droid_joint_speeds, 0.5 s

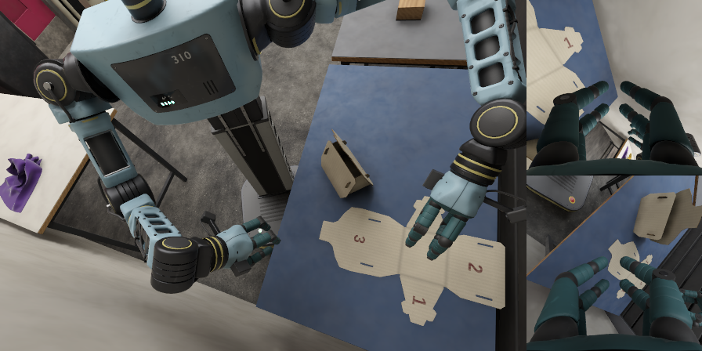R joints 39 0 -41 89 61 -103 -60, 402 93 194, -27 50 -82, -40 72 57, 15, tips 19 -16 131, 19 15 131, -19 15 131, -19 -15 131. L joints 58 101 -77 108 138 -37 113, 464 384 228, 55 -53 -64, 46 -45 76, 15, tips 19 15 131, 19 -15 131, -19 -15 131, -19 15 131. Torso joints 847. Base. Camera 550 222 768, -46 -18 -87, 10 96 -25

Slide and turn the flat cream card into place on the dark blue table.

[0.00, 0.00, 0.00, 0.00, 0.00, 0.00, 0.00, 0.87, 0.000, 0.000, 0.000, 0.000, 0.000, 0.000, 0.000, 0.000, 0.000, 0.000, 0.000, 0.000, 0.02, 0.00, -0.01, 0.00, -0.01, -0.01, 0.01, 0.87, 0.000, 0.000, 0.000, 0.000, 0.000, 0.000, 0.000, 0.000, 0.000, 0.000, 0.000, 0.000, -0.088, 0.000, 0.000, 0.000]
